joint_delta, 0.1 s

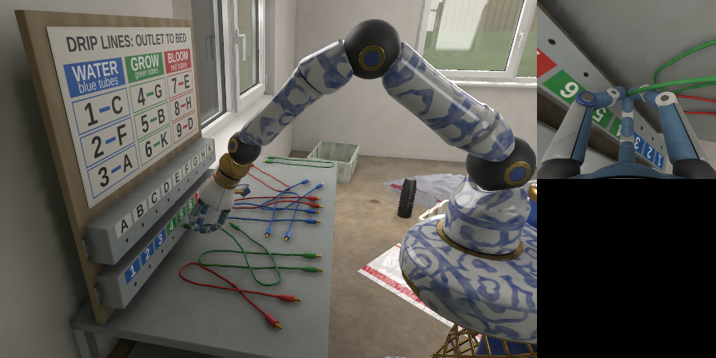R joints 10 47 -18 92 46 17 -153, 646 -241 68, 46 -18 -87, 1 98 -20, 3, tips 0 -10 145, 9 6 145, -6 6 145. Torso joints 512. Base. Camera 608 530 529, -16 -90 -40, -98 18 0

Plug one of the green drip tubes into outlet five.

R493515491474495512513497t500504498i494495497m505495497 B500500500
